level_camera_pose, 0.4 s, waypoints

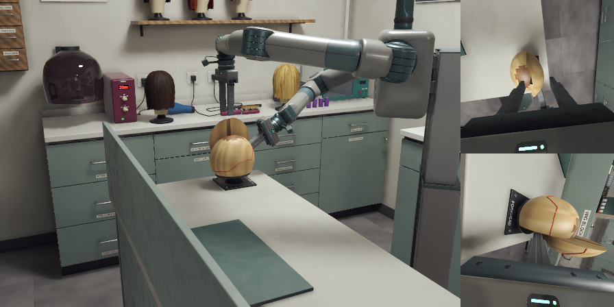R 51 519 1808, -74 50 -45, -43 -87 -26, 0. L -18 342 1786, 0 100 0, -39 0 92, 66. Base. Camera 635, 0 28 96, 100 1 0
R513630702426550455457413474000 L496585697500600500461500592066 B500500500

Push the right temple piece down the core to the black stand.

R513637702426550456457413474000 L495579696500600500461500592066
